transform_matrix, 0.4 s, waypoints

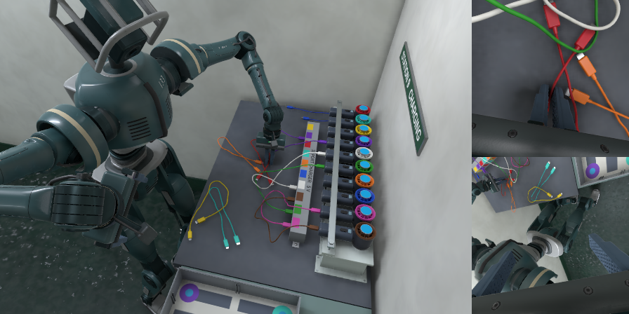R 356 -313 469, -28 52 -81, 14 -81 -57, 110. L 338 365 15, 7 -17 -98, -94 -33 -1, 8. Base. Camera 753 -563 1012, -38 61 -69, 85 52 -1
right matrix: 0.951 0.140 -0.277 0.356 0.272 -0.807 0.524 -0.313 -0.150 -0.574 -0.805 0.469; gripper: 0.110
left matrix: 0.324 -0.944 0.066 0.338 -0.929 -0.330 -0.167 0.365 0.180 -0.007 -0.984 0.015; gripper: 0.008
base: 0.000 0.000 0.000

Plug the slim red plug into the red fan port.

right matrix: 0.950 0.140 -0.278 0.355 0.272 -0.807 0.524 -0.313 -0.150 -0.574 -0.805 0.469
left matrix: 0.324 -0.944 0.067 0.338 -0.929 -0.330 -0.167 0.365 0.180 -0.008 -0.984 0.012; gripper: 0.000
